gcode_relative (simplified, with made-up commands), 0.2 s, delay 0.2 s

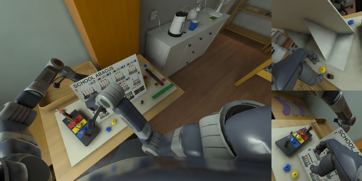R 328 136 195, 0 0 -100, 55 83 0, 42, tips 15 19 124, 24 75 126, 6 75 126, -10 40 66, -21 40 59. L 548 234 93, -1 0 -100, 21 98 0, 41, tips 15 -19 124, 24 -75 125, 6 -75 126, -10 -40 66, -21 -39 59. Base. Head -11 57. Camera 102 -12 690, 53 -11 -84, -20 -98 0

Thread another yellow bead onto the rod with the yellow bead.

T1 G91 G1 X15.5 Y-45.0 Z-6.9 A-0.3 B0.1 C-5.1 S41.6
T2 G91 G1 X1.2 Y-2.1 Z-9.0 A0.0 B0.0 C0.0 S41.2
